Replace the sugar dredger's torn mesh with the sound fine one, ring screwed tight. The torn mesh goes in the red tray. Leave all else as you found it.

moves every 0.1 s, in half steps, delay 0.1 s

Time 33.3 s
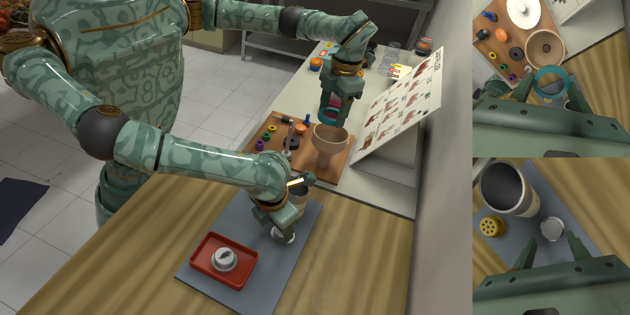C542 R529661372524595518557501418060e445592369 L563624432500600500535500406065e542587498

R506500503
hold
hold
hold
hold
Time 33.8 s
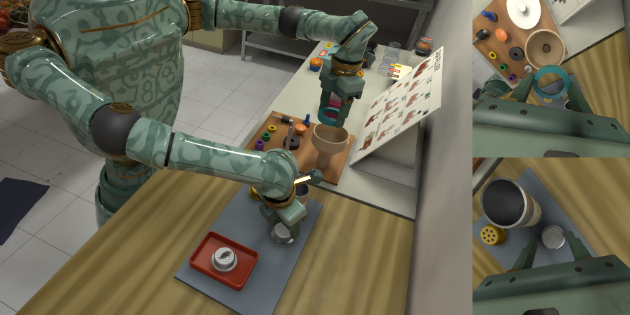C542 R532662373525595518557500418060e448593372 L563624432500600500535500406065e542587498

hold
R499500499
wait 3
R500504500
R500510500
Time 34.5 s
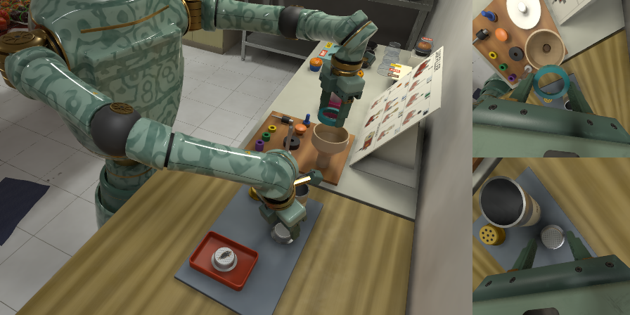C542 R532662373525595518557500418060e448593372 L563624432500600500535500406065e542587498

R500520500
R499528499
R499524501
R500514500
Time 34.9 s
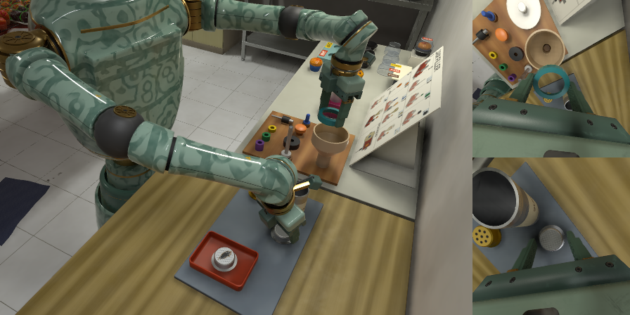C542 R532667373525595518557501418060e449596373 L563624432500600500535500406065e542587498

hold
hold
R499498501499500499483
hold
